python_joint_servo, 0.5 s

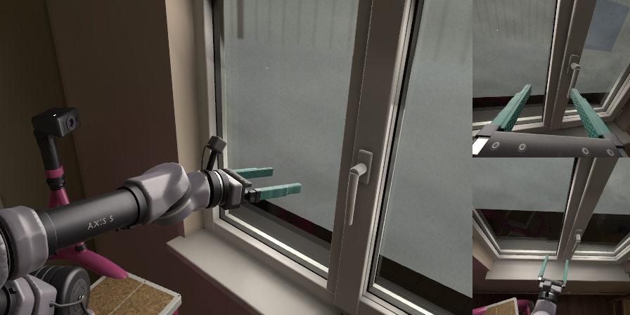R joints -115 -50 -55 139 -138 26 -93, 588 212 1401, 51 85 -17, 86 -51 4, 80. Camera 831 -420 1755, -43 80 -41, 88 47 -1
arm.servo_j([-2.009, -0.874, -0.956, 2.428, -2.411, 0.457, -1.620])
arm.gripper.move(0.080)

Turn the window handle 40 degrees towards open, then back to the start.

arm.servo_j([-2.156, -1.216, -1.279, 2.262, -2.570, 0.089, -1.735])
